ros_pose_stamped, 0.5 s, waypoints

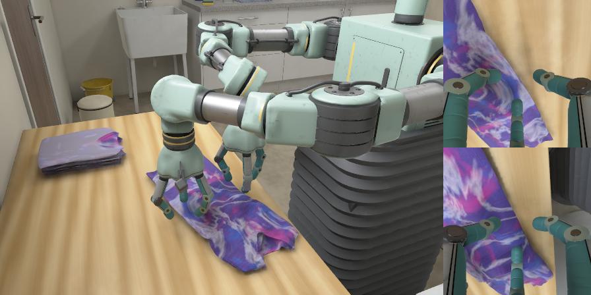R 442 16 46, 0 0 -100, -73 69 0, 50, tips 0 -33 147, 28 16 147, -28 16 147. L 597 64 46, 0 0 -100, 96 27 0, 50, tips 0 33 147, 28 -17 147, -28 -16 146. Base. Camera 731 632 509, -31 -82 -49, -93 36 0
right_pose: {position: {x: 0.4420, y: 0.0159, z: 0.0462}, orientation: {x: -0.397, y: 0.918, z: -0.001, w: 0.000}}
right_gripper: {position: 0.0497}
right_thumb: {thumb_x: 0.0000, thumb_y: -0.0333, thumb_z: 0.1466}
right_index: {index_x: 0.0282, index_y: 0.0163, index_z: 0.1467}
right_middle: {middle_x: -0.0284, middle_y: 0.0164, middle_z: 0.1466}
left_pose: {position: {x: 0.5969, y: 0.0639, z: 0.0463}, orientation: {x: -0.604, y: -0.797, z: 0.000, w: 0.002}}
left_gripper: {position: 0.0499}
left_thumb: {thumb_x: 0.0000, thumb_y: 0.0333, thumb_z: 0.1469}
left_index: {index_x: 0.0284, index_y: -0.0166, index_z: 0.1467}
left_middle: {middle_x: -0.0282, middle_y: -0.0164, middle_z: 0.1464}
base: {forward: 0.0000, left: 0.0000, turn_left: 0.000}

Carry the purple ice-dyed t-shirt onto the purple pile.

right_pose: {position: {x: 0.4413, y: 0.0183, z: 0.0202}, orientation: {x: -0.391, y: 0.920, z: 0.000, w: 0.001}}
right_gripper: {position: 0.0498}
right_index: {index_x: 0.0283, index_y: 0.0163, index_z: 0.1467}
right_middle: {middle_x: -0.0285, middle_y: 0.0164, middle_z: 0.1466}
left_pose: {position: {x: 0.5973, y: 0.0608, z: 0.0204}, orientation: {x: -0.603, y: -0.798, z: -0.001, w: 0.001}}
left_gripper: {position: 0.0504}
left_thumb: {thumb_x: 0.0000, thumb_y: 0.0331, thumb_z: 0.1471}
left_index: {index_x: 0.0283, index_y: -0.0170, index_z: 0.1471}
left_middle: {middle_x: -0.0291, middle_y: -0.0161, middle_z: 0.1468}
